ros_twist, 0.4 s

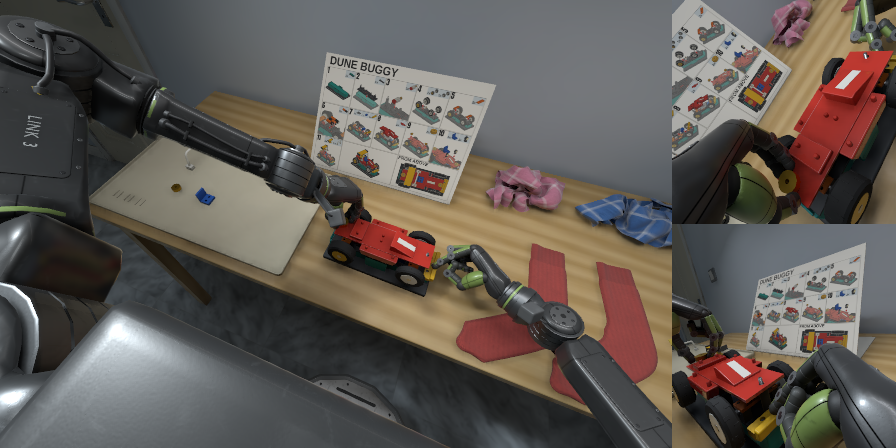R 442 -63 62, -5 85 -53, 89 28 37, 0, tips 21 44 80, 20 41 121, 6 43 75, -10 40 66, -22 39 60. L 448 157 98, -1 1 -100, -86 51 1, 21, tips 13 -28 124, 23 -65 125, 7 -63 124, -9 -40 60, -22 -40 54. Base. Head 22 55. Camera 89 28 625, 53 22 -82, 38 -93 0

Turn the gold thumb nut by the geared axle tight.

right_twist: {linear: {x: -0.001, y: 0.001, z: 0.001}, angular: {x: 0.00, y: 0.00, z: 0.00}}
right_gripper: {position: 0.000}
right_thumb: {thumb_x: 0.000, thumb_y: 0.000, thumb_z: 0.000}
right_index: {index_x: 0.003, index_y: -0.002, index_z: -0.001}
right_middle: {middle_x: 0.000, middle_y: 0.000, middle_z: 0.000}
right_ring: {ring_x: 0.000, ring_y: 0.000, ring_z: 0.000}
right_little: {little_x: 0.000, little_y: 0.000, little_z: 0.000}
left_twist: {linear: {x: 0.001, y: 0.007, z: 0.002}, angular: {x: 0.01, y: -0.01, z: 2.02}}
left_gripper: {position: 0.020}
left_thumb: {thumb_x: 0.002, thumb_y: 0.002, thumb_z: 0.000}
left_index: {index_x: 0.001, index_y: 0.002, index_z: 0.000}
left_middle: {middle_x: 0.000, middle_y: 0.000, middle_z: 0.000}
left_ring: {ring_x: 0.000, ring_y: 0.000, ring_z: 0.000}
left_little: {little_x: 0.000, little_y: 0.000, little_z: 0.000}
cmd_vel: {linear: {x: 0.000, y: 0.000}, angular: {z: 0.000}}
head: {pan: 0.00, tilt: 0.00}
